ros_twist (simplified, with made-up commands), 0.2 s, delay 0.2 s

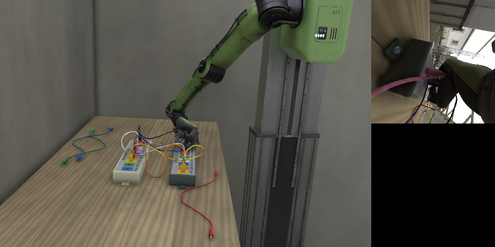R -84 -415 60, 81 -40 -42, 46 89 4, 5, tips 17 34 106, 18 62 108, 6 45 68, -10 41 63. Base. Camera 1293 -583 543, -96 12 -27, 11 99 4

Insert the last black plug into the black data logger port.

twist: {linear: {x: -0.034, y: -0.011, z: 0.027}, angular: {x: 0.00, y: 0.20, z: 0.25}}
gripper: {position: 0.014}
thumb: {thumb_x: 0.001, thumb_y: -0.006, thumb_z: -0.005}
index: {index_x: -0.002, index_y: -0.013, index_z: 0.001}
middle: {middle_x: -0.001, middle_y: 0.004, middle_z: 0.012}
ring: {ring_x: 0.000, ring_y: 0.000, ring_z: 0.000}
cmd_vel: {linear: {x: 0.000, y: 0.000}, angular: {z: 0.00}}
